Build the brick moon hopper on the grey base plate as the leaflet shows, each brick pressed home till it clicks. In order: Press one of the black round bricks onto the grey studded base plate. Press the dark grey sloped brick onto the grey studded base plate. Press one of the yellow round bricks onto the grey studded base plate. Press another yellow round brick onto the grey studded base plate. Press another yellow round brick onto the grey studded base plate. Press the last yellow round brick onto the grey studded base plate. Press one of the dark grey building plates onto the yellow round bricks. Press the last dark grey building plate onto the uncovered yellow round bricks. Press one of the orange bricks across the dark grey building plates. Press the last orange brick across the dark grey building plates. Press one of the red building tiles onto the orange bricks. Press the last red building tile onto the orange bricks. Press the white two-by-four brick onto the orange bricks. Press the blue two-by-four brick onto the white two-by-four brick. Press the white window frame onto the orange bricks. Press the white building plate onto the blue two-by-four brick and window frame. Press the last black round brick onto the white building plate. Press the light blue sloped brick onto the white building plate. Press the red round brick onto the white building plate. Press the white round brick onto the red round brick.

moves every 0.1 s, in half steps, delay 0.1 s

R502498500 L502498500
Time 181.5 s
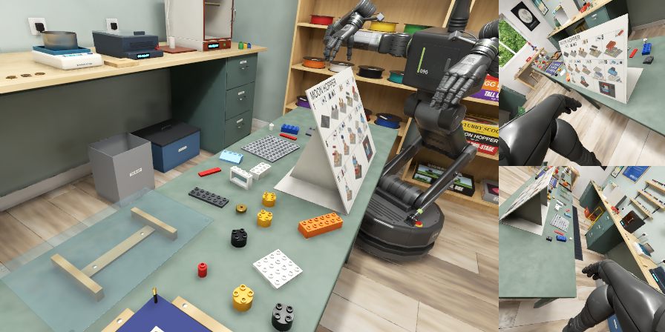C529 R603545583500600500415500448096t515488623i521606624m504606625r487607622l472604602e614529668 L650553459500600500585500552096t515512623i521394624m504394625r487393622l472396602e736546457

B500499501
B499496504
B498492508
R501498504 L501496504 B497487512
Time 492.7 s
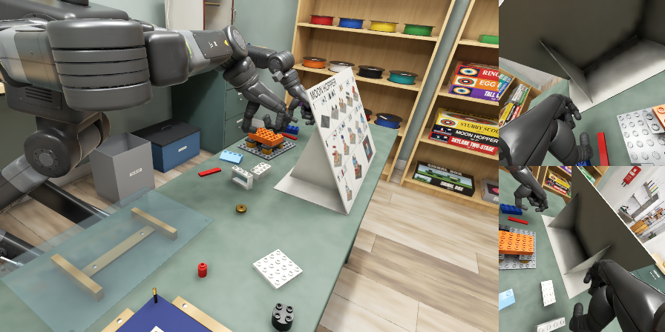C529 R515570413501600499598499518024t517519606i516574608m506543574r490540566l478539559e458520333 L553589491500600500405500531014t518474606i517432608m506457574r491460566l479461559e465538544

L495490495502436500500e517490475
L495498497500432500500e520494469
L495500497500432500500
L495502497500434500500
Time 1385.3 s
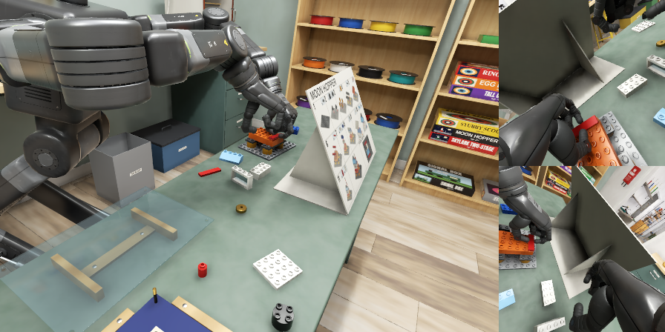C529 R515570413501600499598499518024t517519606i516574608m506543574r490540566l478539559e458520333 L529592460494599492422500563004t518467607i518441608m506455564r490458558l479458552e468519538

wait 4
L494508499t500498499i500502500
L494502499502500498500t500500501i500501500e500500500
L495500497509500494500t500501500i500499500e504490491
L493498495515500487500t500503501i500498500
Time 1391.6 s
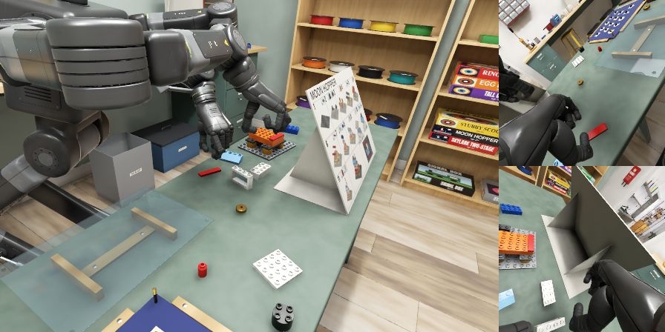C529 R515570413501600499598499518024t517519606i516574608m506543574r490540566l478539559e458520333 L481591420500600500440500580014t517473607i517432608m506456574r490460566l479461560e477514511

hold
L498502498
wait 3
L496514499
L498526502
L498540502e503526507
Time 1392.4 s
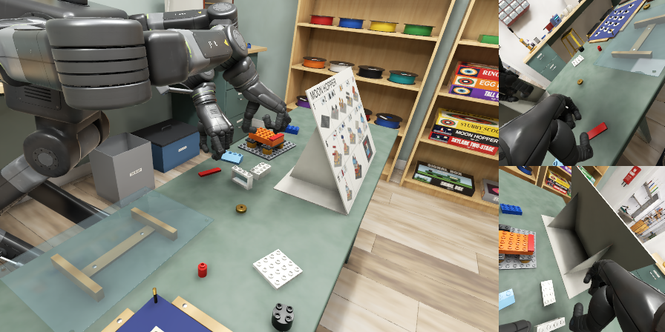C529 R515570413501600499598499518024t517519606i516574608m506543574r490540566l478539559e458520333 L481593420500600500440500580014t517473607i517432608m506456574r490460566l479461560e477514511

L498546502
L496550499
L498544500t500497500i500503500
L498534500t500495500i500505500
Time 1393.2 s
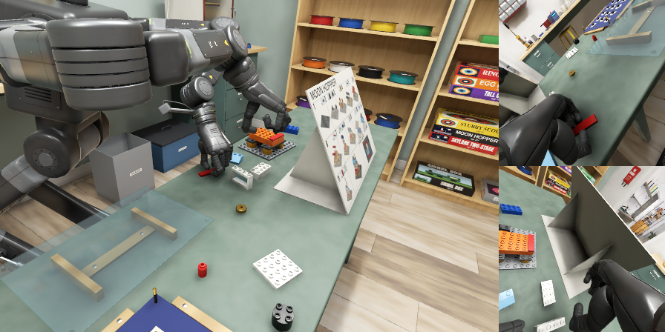C529 R515570413501600499598499518024t517519606i516574608m506543574r490540566l478539559e458520333 L482605421500600500440500580006t517469607i518438608m506456574r490460566l479461560e479525510

Lt500498500i500505500
Lt500499500i500501500
Lt500499498i500502498m500500499r500500499l500500499
Lt501497497i501504497m500500497r500500497l501500497
Lt501497498
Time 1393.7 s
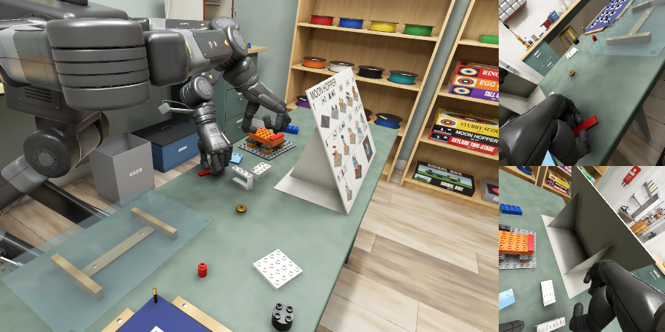C529 R515570413501600499598499518024t517519606i516574608m506543574r490540566l478539559e458520333 L481605421500600500440500580004t517468607i518441608m506456574r490460566l479461559e479525510

Lt500496499i501505498m500500497r500500497l501500497
L498500498t500497499m500500497r500500497l500500498
L498496498m500500497r500500497l500500498
L498490500m500500497r500500497l500500498
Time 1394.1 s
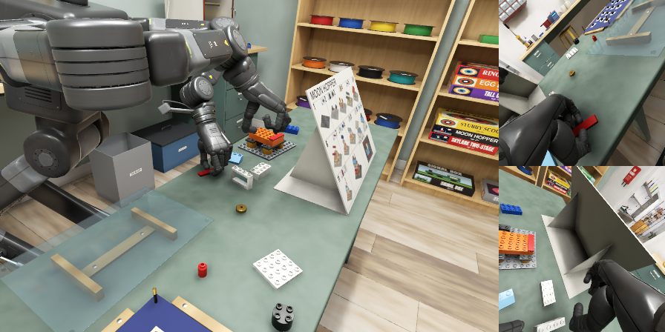C529 R515570413501600499598500518024t517519606i516574608m506543574r490540566l478539559e458520333 L481605421500600500440500580004t518467607i518441608m506456570r490460562l479461556e479525510

L498482502
L507462514500498500500m500500497r500499498l500499498e491460527
L522432533500494500500e481434547
L541416563500490500500e466424577
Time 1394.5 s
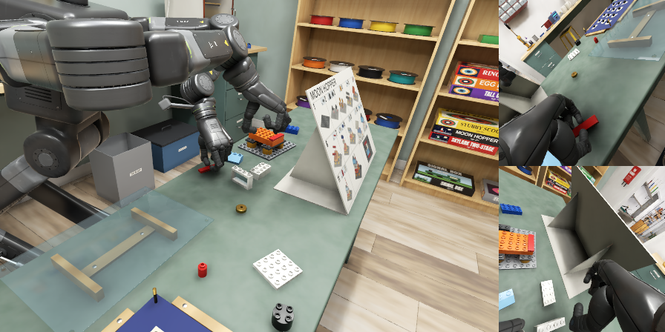C529 R515570413501600499598500518024t517519606i516574608m506543574r490540566l478539559e458520333 L482601422500600500440500580004t518468607i519441608m506456567r490460559l479460553e478521512

L559422595500486500500m500499499r499499499l500499499e452432609
L571446616500484500500e444456617
L578474623502482500500e444480609
L579490626502482500500e444492597
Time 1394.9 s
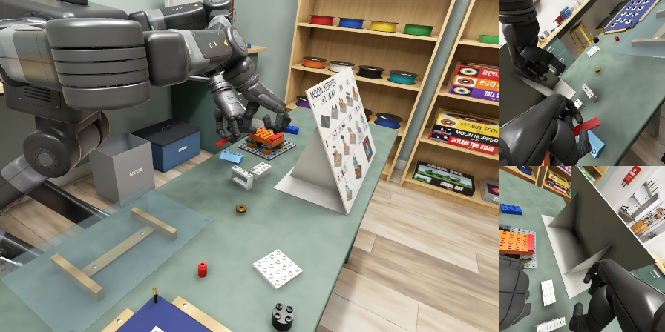C529 R515570413501600499598500518024t517519606i516574608m506543574r490540566l478539559e458520333 L493586439500600499433501574004t518468607i519441608m506456565r490459558l478459552e470508529

L578502623502482500500e449504582
L570504612500484500500e456508569
L554504588500486500500
L535510560
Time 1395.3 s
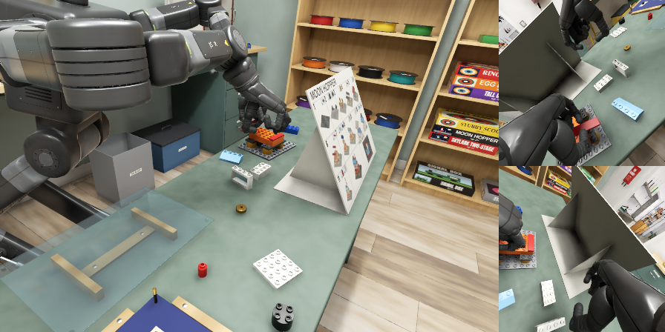C529 R515570413501600499598500518024t517519606i516574608m506543574r490540566l478539559e458520333 L509585464500600499424500565004t518468607i519441608m506455565r490459558l478459552e460507546

L515522527502496498500
L503528507
L496524497
L496516497
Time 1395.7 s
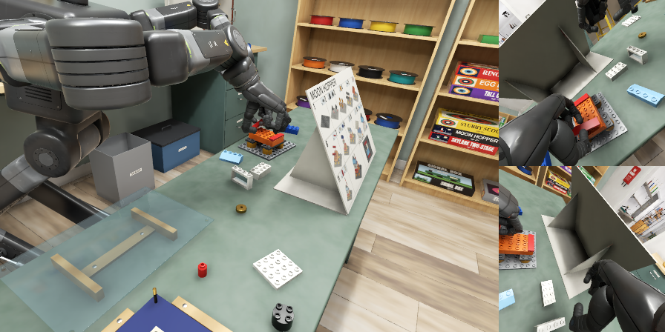C529 R515570413501600499598499518024t517519606i516574608m506543574r490540566l478539559e457520333 L514588473500600500422500562004t518468607i519441608m506455565r490459558l478459552e457509550

hold
hold
hold
hold
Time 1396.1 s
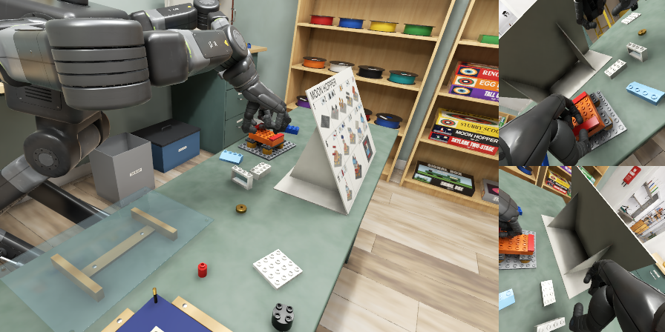C529 R515570413501600499598500518024t517519606i516574608m506543574r490540566l478539559e457520333 L514590473500600500422500562004t518468607i519441608m506455565r490459558l478459552e458510550

hold
hold
L495502497
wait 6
L496504497489498512500e498524510
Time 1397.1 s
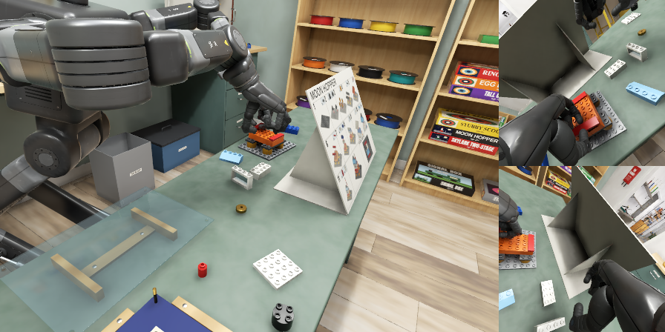C529 R515570413501600499598500518024t517519606i516574608m506543574r490540566l478539559e458520333 L514590473500600500422500562004t518468607i519441608m506455565r490459558l478459552e458510550

L498506500480498520500
L500504502480498517500
L498502500t499496498r500499500
L495506495
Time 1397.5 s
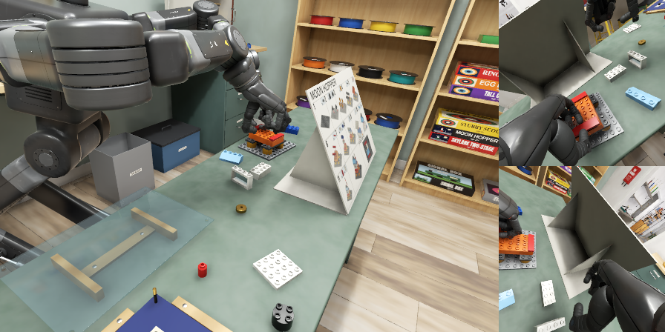C529 R515570413501600499598500518024t517519606i516574608m506543574r490540566l478539559e458520333 L514590473490599489421499561004t518468607i519441608m506455565r490459558l478459552e457514552

L495510495
hold
hold
hold
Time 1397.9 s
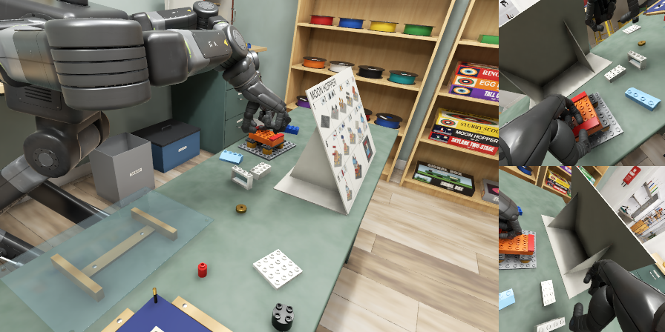C529 R515570413501600499598499518024t517519606i516574608m506543574r490540566l478539559e457520333 L514591472491599489421499561004t517467607i519441608m506455565r490458558l478459552e457515552

hold
hold
L495504497502496500500
L494504499502494500500
hold
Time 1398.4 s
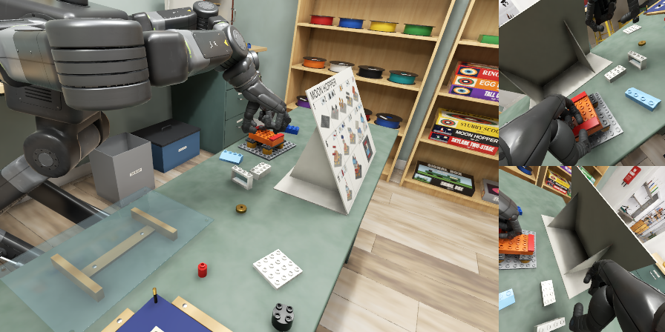C529 R515570413501600499598500518024t517519606i516574608m506543574r490540566l478539559e458520333 L514591473491599489420499561004t517467607i519441608m506455565r490458558l478459552e457514552

L496506497
L496508497
L495512497
L495514497
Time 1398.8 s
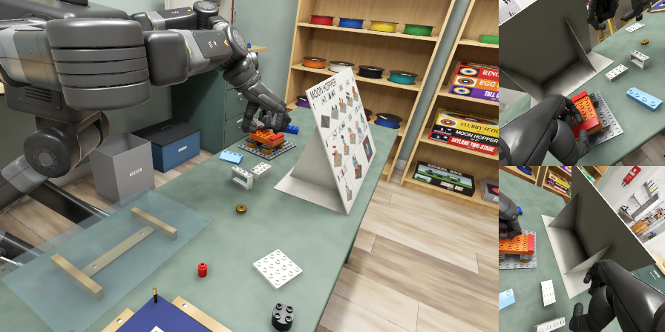C529 R515570413501600499598499518024t517519606i516574608m506543574r490540566l478539559e458520333 L514591473491599489419499559004t517467607i519441608m506455565r490458558l478459552e457514552

L495516497
hold
hold
L496512497
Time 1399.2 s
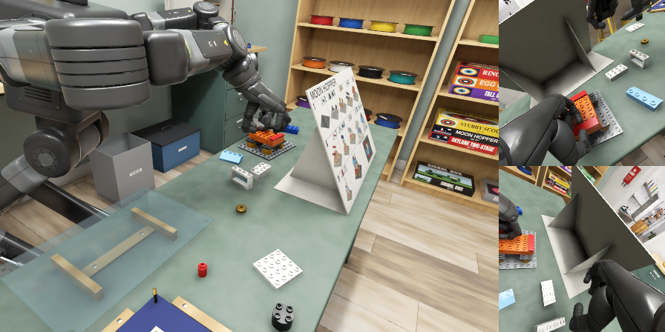C529 R515570413501600499598499518024t517519606i516574608m506543574r490540566l478539559e458520333 L514592473491599489419499559004t517467607i519441608m506455565r490458558l478459552e457515552

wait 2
L495508497t500498499i500502499
L495504497502500498500t500499500i500501500
L493502496512500490500t500501500i500499500
L493500495522500482500t500502500i500498500
L493492493519500485500t500503500i500497500
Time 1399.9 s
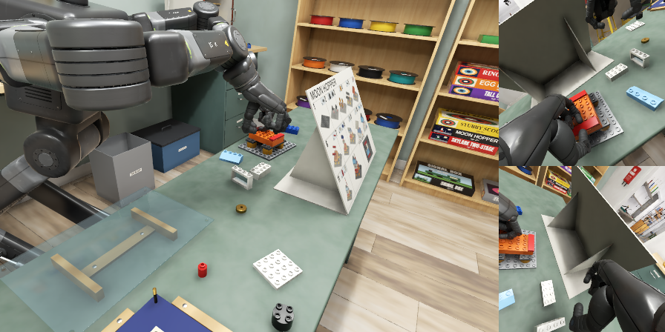C529 R515570413500600499598500518024t517519606i516574608m506543574r490540566l478539559e458520333 L514592473493599492419500559004t517467606i518441608m506455565r490458558l478459552e457514552

L493482493t500497500i499500500m500501510r500502508l501502508
L489484492t500495500i499500500
L486492487
L488500489t500496500r500500502
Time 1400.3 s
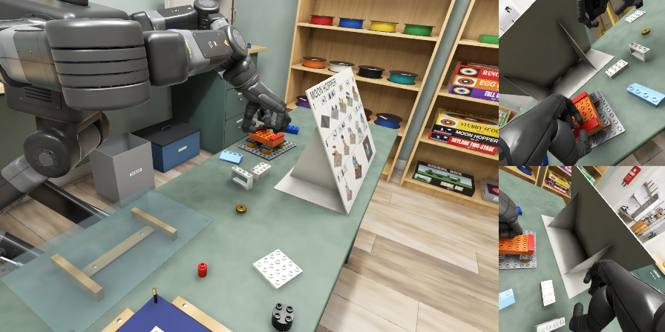C529 R515570413501600499598499518024t517519606i516574608m506543574r490540566l478539559e458520333 L513589472500600500419500559004t517467607i518439608m506457572r490460564l479461558e458512550

L493504493
L496508497
L496512497t500499500
L496514497t500498500
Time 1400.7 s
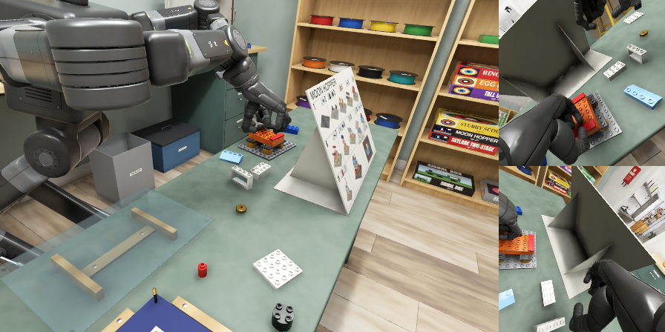C529 R515570413501600499598499518024t517519606i516574608m506543574r490540566l478539559e458520333 L512589471500600500419500559000t517463607i518439608m506457574r490460566l479461560e458512550

L496516497
L496514497
L496518497t500499500
L496520497
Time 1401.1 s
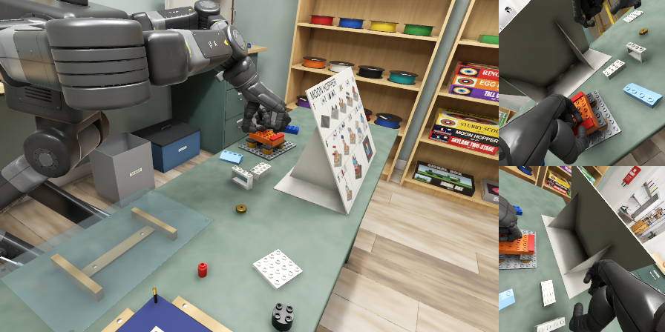C529 R515570413501600499598499518024t517519606i516574608m506543574r490540566l478539559e458520333 L512591471500600500419500559000t517461606i518439608m506457574r490460566l479461560e458514550

L496524497
Lt501502500i501503499m500500499
L496522499t502495497i502509496m500500497r500499498l500500498
Lt502489494i503515493r500500497l500500497
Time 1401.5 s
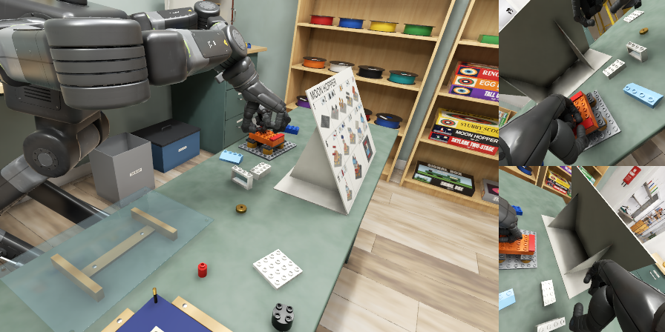C529 R515570413501600499598499518024t517519606i516574608m506543574r490540566l478539559e458520333 L512592471501600499419501559000t517460604i518440607m506457574r490460566l479461560e459515550

Lt502487494i503515493m500500497r500500497l501500497
L489516502502500500500i502512495m500500497r500500497l501499497
Lt502490496i502513495m500500497r500500497
L491518502t502489495i503513494m500500497r500500497l500500498
